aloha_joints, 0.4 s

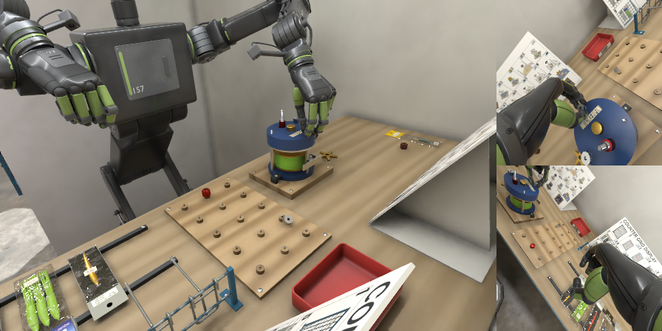R joints 137 75 -111 130 -85 69 -148, 384 -241 234, 0 0 -100, 91 42 1, 13, tips 18 27 106, 18 67 108, 6 43 74, -10 40 66, -22 39 60. L joints 118 43 -119 105 79 -50 52, 537 158 146, -1 1 -100, -96 27 1, 8, tips 17 -35 124, 24 -59 125, 6 -59 124, -10 -41 57, -21 -41 52. Torso joints 359. Base. Camera 920 -343 408, -67 55 -49, 66 75 -7
[2.067, 0.753, -2.079, 1.831, 1.378, -0.881, 0.904, 0.09, 0.017, -0.035, 0.124, 0.024, -0.059, 0.125, 0.006, -0.059, 0.124, -0.010, -0.041, 0.057, -0.021, -0.041, 0.052, 2.383, 1.310, -1.939, 2.261, -1.477, 1.202, -2.589, 0.14, 0.018, 0.027, 0.106, 0.018, 0.067, 0.108, 0.006, 0.043, 0.074, -0.010, 0.040, 0.066, -0.022, 0.039, 0.060, 0.359, 0.000, 0.000, 0.000]

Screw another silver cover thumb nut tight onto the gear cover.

[1.882, 0.822, -1.871, 1.619, 1.886, -0.861, -0.183, 0.00, 0.015, -0.050, 0.119, 0.022, -0.051, 0.122, 0.006, -0.054, 0.122, -0.010, -0.042, 0.056, -0.021, -0.041, 0.052, 2.383, 1.309, -1.939, 2.260, -1.476, 1.201, -2.590, 0.14, 0.018, 0.026, 0.106, 0.017, 0.068, 0.108, 0.006, 0.044, 0.074, -0.010, 0.040, 0.066, -0.021, 0.039, 0.059, 0.358, 0.000, 0.000, 0.000]
